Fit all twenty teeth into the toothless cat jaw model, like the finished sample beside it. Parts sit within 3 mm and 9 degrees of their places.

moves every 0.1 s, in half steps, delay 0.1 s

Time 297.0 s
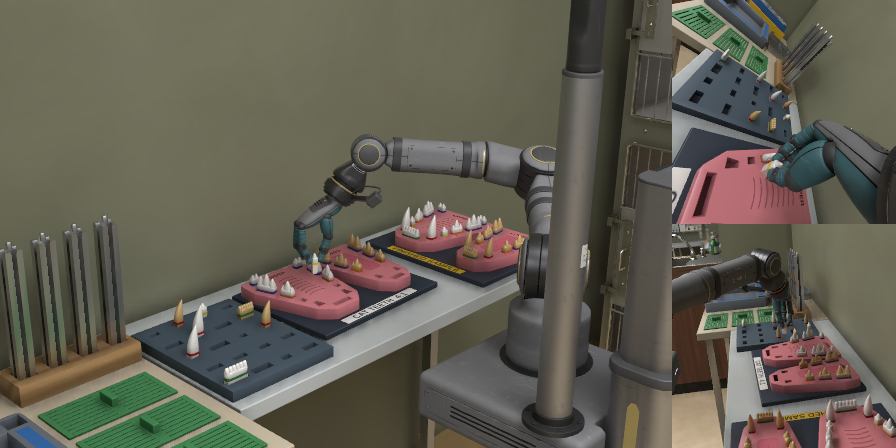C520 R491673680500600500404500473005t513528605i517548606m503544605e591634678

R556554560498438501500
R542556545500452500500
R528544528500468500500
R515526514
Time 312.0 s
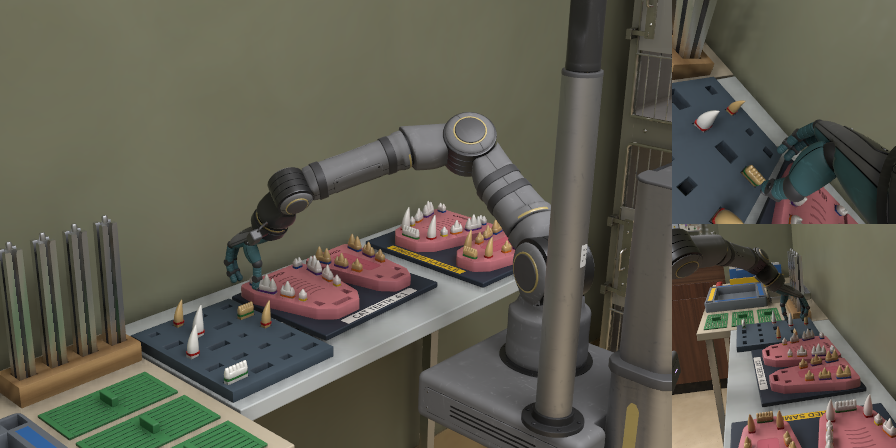C520 R458678665500600500428500570038t512514605i518564606m503565606e555615661

hold
hold
hold
R501526502t500508500i500494500m500494500
R501552502502500499500e488520507
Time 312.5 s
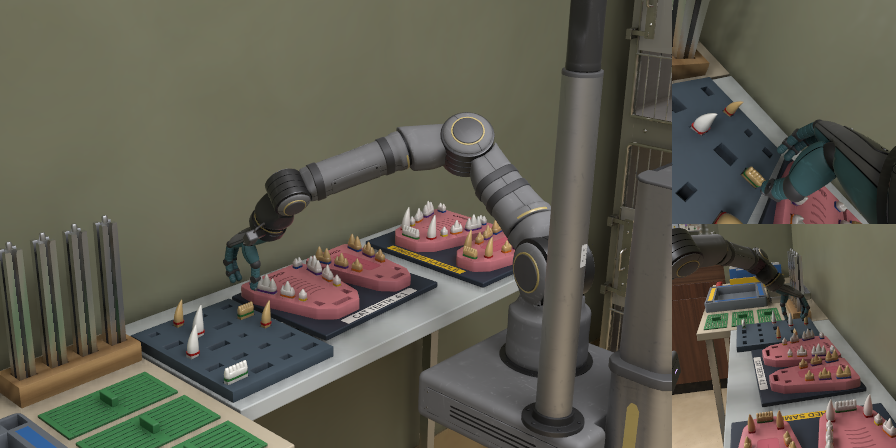C520 R458678665500600500430500571038t512514605i518564606m503565606e554615660

R501572502i500494500m500494500e483528510
R500574500t500506500i500494500m500494500
R501558502t500505500i500494500m500494500
R501538502t500505500i500494500m500494500
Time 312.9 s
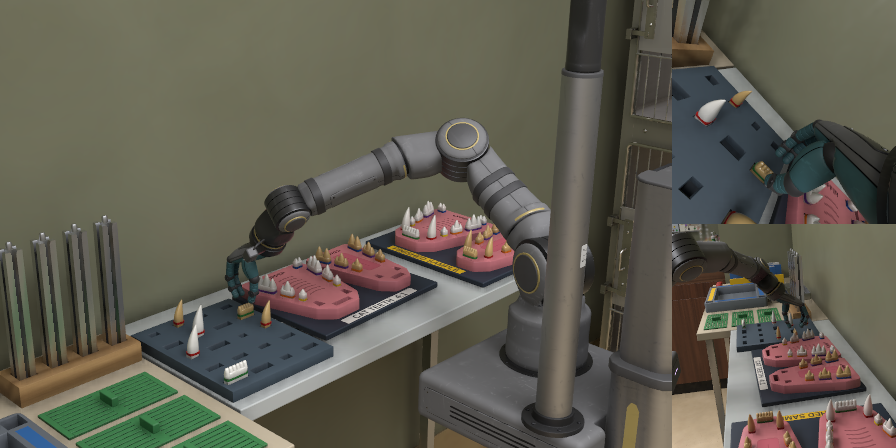C520 R458687665500600501430500571024t512522605i518558606m503558606e553618661

Rt500506500i500494500m500494500
R502508499t500506500i500494500m500494500
Rt500506500i500493500m500494500
Rt500501499m500494499
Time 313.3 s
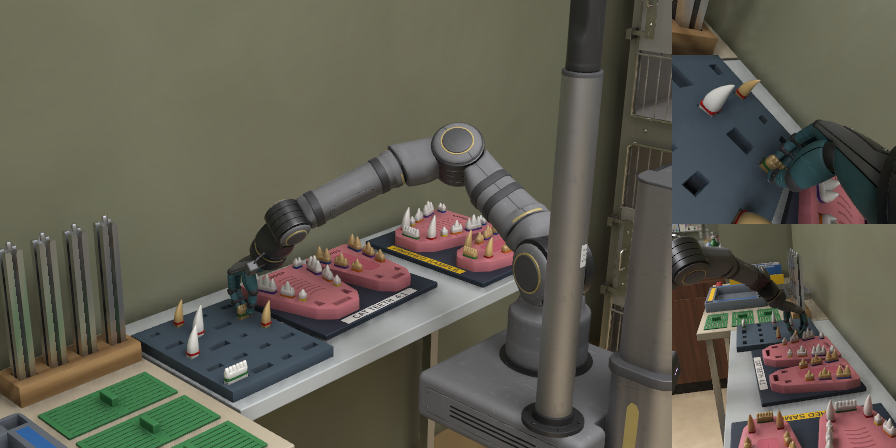C520 R458692665500600501430500571011t512528605i518551606m503551606e551619662

Rt501505498i500496498m500498498
Rt501510496i500495497m501498498
R501498502m501500499
R501486502t501510497
